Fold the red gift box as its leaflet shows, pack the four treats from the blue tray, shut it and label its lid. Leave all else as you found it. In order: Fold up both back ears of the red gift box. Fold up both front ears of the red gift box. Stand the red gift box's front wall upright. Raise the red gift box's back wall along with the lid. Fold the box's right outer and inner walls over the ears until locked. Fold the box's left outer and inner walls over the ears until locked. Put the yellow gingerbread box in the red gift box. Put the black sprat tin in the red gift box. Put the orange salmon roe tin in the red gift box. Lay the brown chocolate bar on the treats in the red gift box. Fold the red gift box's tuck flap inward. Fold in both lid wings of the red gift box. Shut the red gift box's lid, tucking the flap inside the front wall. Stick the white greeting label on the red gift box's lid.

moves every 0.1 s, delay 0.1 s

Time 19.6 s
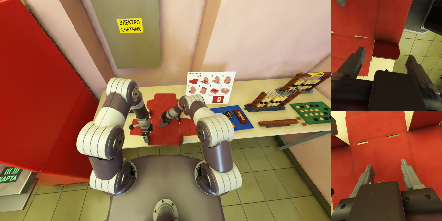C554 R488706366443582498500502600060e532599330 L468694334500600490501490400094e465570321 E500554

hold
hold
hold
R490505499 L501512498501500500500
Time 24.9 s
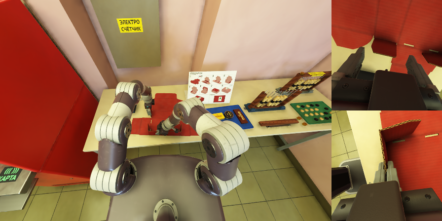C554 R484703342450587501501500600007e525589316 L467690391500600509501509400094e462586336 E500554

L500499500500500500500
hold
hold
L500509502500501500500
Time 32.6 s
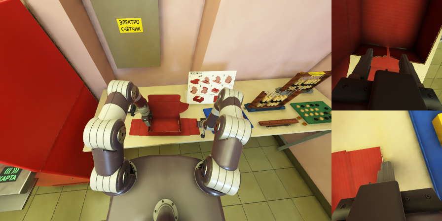C554 R572712370500585553600499501000e570594335 L468695364510600500498501400059e459577329 E500554

R493483499
R491476498
R488473498500500505500
R484474499500500509500
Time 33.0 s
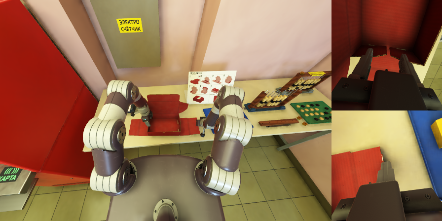C554 R570706370500585553600499501000e568588334 L467695364510600500498501400059e459577328 E500554

R482482500500499514500
R481489500500499518500
R482495499500499520500
R482500499500499519500
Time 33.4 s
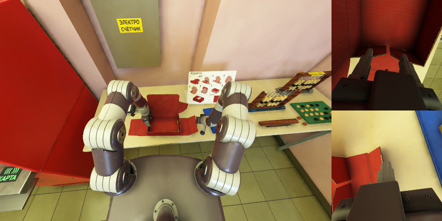C554 R564698370485583553599517501000e570581332 L468695364510600500498500400059e459577329 E500554

R484502498500500515500
R487503498499500510500
hold
R494503498
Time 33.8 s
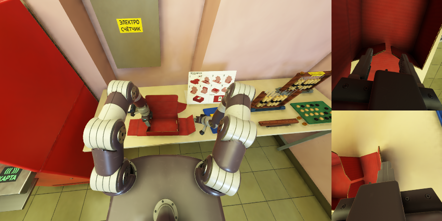C554 R559698370469579553593536501000e574583332 L467695364510600500498501400060e459578329 E500554

hold
hold
R485503498499499502500
R475503499499499504510
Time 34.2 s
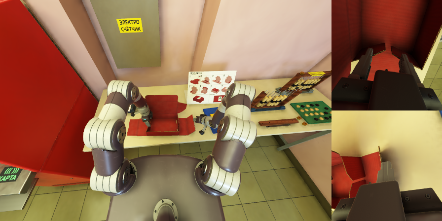C554 R559698371468578553593538501000e575583332 L468695364510600500498500400060e459578329 E500554

R470499500499499507509
R470491500500499510540
R472488499501500510540
R473488499501500509540
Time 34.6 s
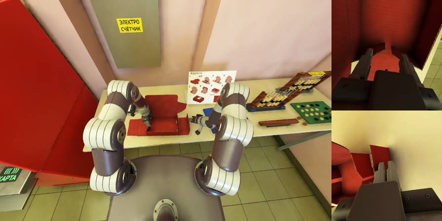C554 R549697370460575552589546501009e570584334 L468695364510600500498501400060e459577328 E500554

R472492499500500505538
R470497499
R470501500
R471503499500499500493
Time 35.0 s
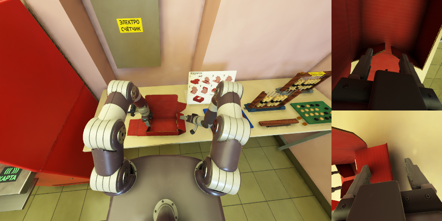C554 R537694370455572553585553501077e563583335 L468695364510600500498501400060e459577329 E500554

R473505499500499499500
R475505499500499497487
R477503499500500495500
R480503499499500492496
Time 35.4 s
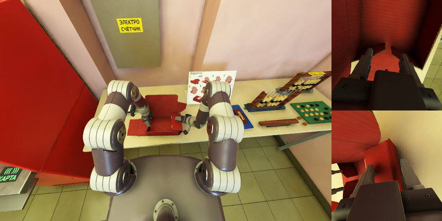C554 R526696370456573553586551501058e552584336 L468695363510600500498501400060e459577329 E500554

R487505499498499488500
R494508499497499485497
R498510499496499482500
R499510499496499482495
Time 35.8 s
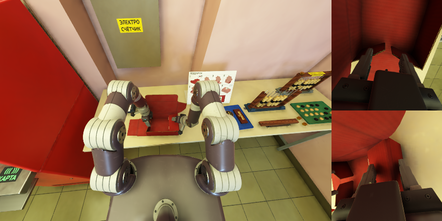C554 R521697370468580551593537501051e541582335 L468695364510599500498501400060e459577329 E500554

R500512499496499482500
R500515498495499483494
R501517497494499483500
R501518497493499486497
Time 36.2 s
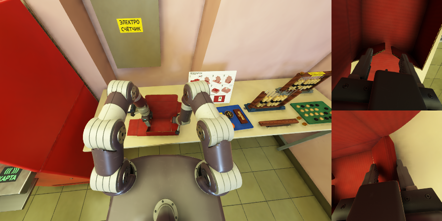C554 R521702369489588546599512501041e530582334 L468695364510600501498501400060e459577329 E500554

R502515497494500489500
R502513497496500493495
R504509498
R505505499
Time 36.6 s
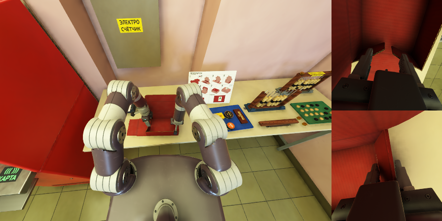C554 R522708368503592538600496502035e524586334 L468695364510600501498501400060e459577329 E500554

R505502499500501499490
R504501499500501499466
hold
hold
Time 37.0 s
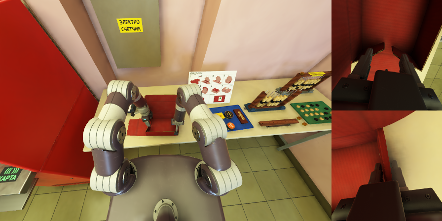C554 R524709368503593538600496502017e526587335 L468695364510600501498501400062e459577329 E500554

R500500501
hold
hold
hold
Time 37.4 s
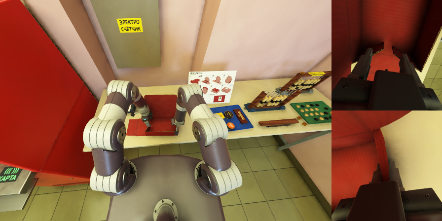C554 R524709368502593537600497502014e526587335 L467695364510600501499501400061e459577329 E500554

hold
hold
hold
hold
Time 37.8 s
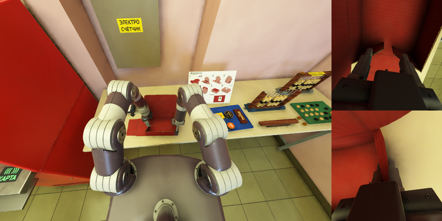C554 R524709368502593537600497502014e526587335 L467695364509600501499501400061e459577329 E500554

hold
R500500500
R500500500500501497507
R500502501501501498500
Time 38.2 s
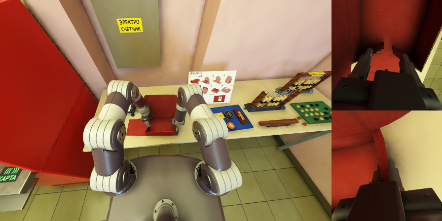C554 R524709368502593537600497502013e526587335 L467695364509600501499501400061e459577329 E500554

R500506501502500499500
R500509502503500499500
R501511502503500496507
R501511502503500493500 L500505497499500499500
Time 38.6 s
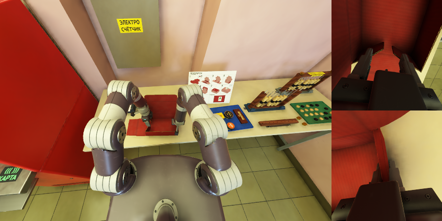C554 R524710369501592539600498502015e526588336 L468695364510600501498501400061e459578329 E500554

R501510502503500492500
R501510503504500491500
R501510503505501491514
R501509503506501491500
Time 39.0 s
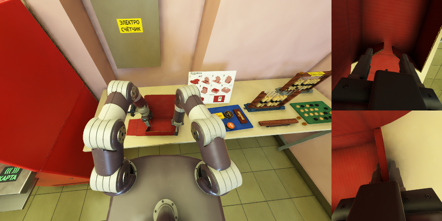C554 R524711369507591540600491503017e524589336 L467695364510599501499501400061e459578329 E500554

R500506504506501492500
R500507504507501493500
R500507504507501494500
R500508503
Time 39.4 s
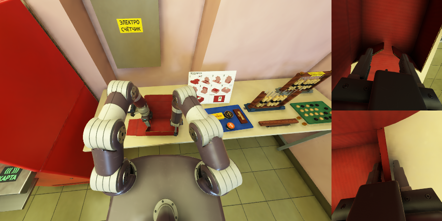C554 R525710370513589544599483504030e520590335 L467695364510599501499501400061e459578329 E500554

hold
hold
R499506501503502502480 L499504498
R499504501501503506500 L498503498
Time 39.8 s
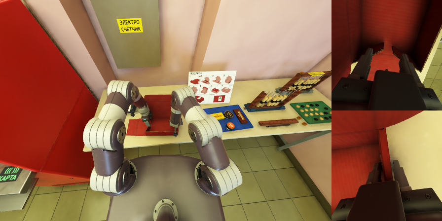C554 R525710370515588545598481504030e520591335 L467695364510599501499501400061e459578329 E500554

R499504501501501507500 L497502498
R499504501501500505500 L496499498
L493491498
L489483498500498501500
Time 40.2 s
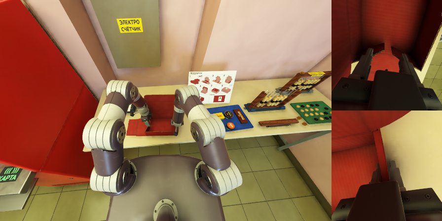C554 R524710369506590543600492501016e524589335 L467694363510599500498500400060e459577329 E500554

R501504501501499498494 L478482494499489504500
L468487490499478507500
L463492489502473507500
L463495492505472505460
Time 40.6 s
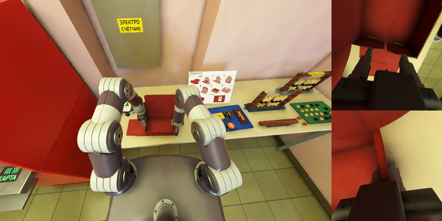C554 R524710370506590543600493502016e524589335 L458688361505600501514500401060e455571325 E500554

L465497495508471503460
L466499498511471501460
L467501501513472500469
L466503502513473499500
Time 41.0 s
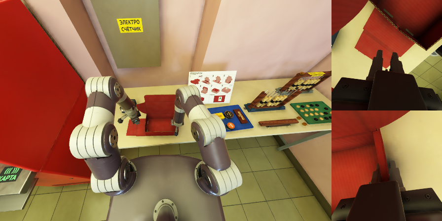C554 R524710370506590543600493502016e524589335 L444687359499599513552511416020e448567321 E500554

L466506504513472498500
L466509506514472498500e480510503
L466514509515473498500e479516508
L468518511515474497500e480522509
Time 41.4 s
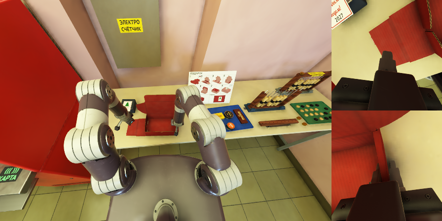C554 R524711370505590543600493502016e524590335 L430690360493595530581523446000e441570320 E500554

L473522513515475494500
L478522513514477490500
L483521512512481486500
L488518510509485482500
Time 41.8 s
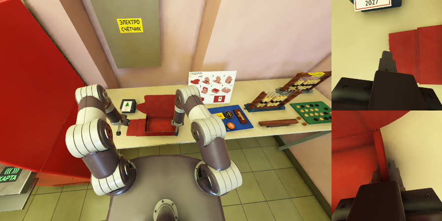C554 R524711369505590543600493502016e525590335 L419698365488589545596522483000e432580323 E500554

L492513507507489484500
L495509504504493488500
R502504500 L498504502502496494500
hold
